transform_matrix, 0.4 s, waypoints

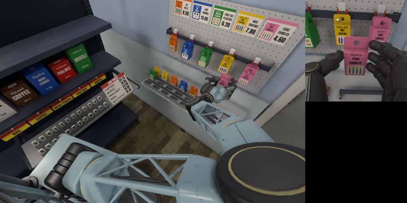R 697 -430 282, 92 -38 -14, -38 -93 0, 52, tips 0 -39 176, 30 36 178, 0 37 178, -30 37 178. Base. Camera 43 -285 835, 57 24 -78, 35 -94 -4
matrix: 0.130 -0.379 0.916 0.697 -0.056 -0.925 -0.375 -0.430 0.990 -0.003 -0.142 0.282; gripper: 0.052; thumb: 0.000 -0.039 0.176; index: 0.030 0.036 0.178; middle: 0.000 0.037 0.178; ring: -0.030 0.037 0.178
base: 0.000 0.000 0.000

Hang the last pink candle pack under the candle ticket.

matrix: 0.129 -0.379 0.916 0.685 -0.055 -0.925 -0.375 -0.506 0.990 -0.002 -0.140 0.307; gripper: 0.038; thumb: 0.000 -0.035 0.176; index: 0.030 0.034 0.177; middle: 0.000 0.033 0.177; ring: -0.030 0.035 0.177
base: 0.000 0.000 -0.001
